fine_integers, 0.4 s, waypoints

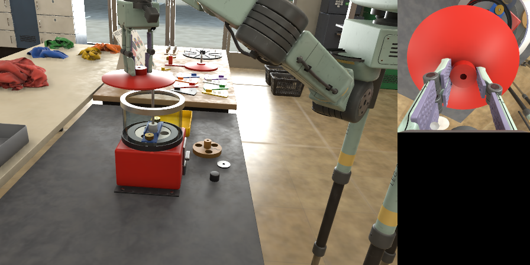R 733 -2 357, 0 0 -100, -82 -58 0, 36. Base. Camera 568 794 554, 1 -91 -42, -100 -4 6
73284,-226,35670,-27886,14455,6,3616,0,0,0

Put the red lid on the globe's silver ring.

71355,-7742,35030,-27426,15260,-1,2677,-2,-3,0
